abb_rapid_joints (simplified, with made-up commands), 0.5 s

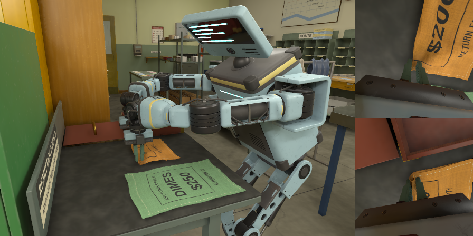R joints 117 43 -97 92 -92 82 -41, 556 -252 24, 0 0 -100, -100 0 0, 12. L joints 115 -2 -93 61 87 -85 -27, 564 -49 25, 0 0 -100, -100 0 0, 12. Torso joints 364. Base. Camera 734 831 468, -34 -89 -29, -93 36 1
T_ROB_R: MoveAbsJ [117.4,43.5,-96.7,91.8,-92.2,81.7,-41.2], v10, fine, tool0;
T_ROB_R: g_MoveTo 11.6;
T_ROB_L: MoveAbsJ [115.0,-1.9,-93.4,61.5,87.0,-85.0,-26.5], v10, fine, tool0;
T_ROB_L: g_MoveTo 12.5;
Set_torso [363.9];
Set_base [0.0,0.0,0.0];

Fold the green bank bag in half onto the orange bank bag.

T_ROB_R: MoveAbsJ [120.3,43.8,-95.1,93.1,-90.3,85.3,-40.5], v80, fine, tool0;
T_ROB_R: g_MoveTo 62.0;
T_ROB_L: MoveAbsJ [117.5,-0.8,-91.3,63.9,88.2,-88.0,-25.5], v80, fine, tool0;
T_ROB_L: g_MoveTo 61.5;
Set_base [0.0,-0.2,0.0];
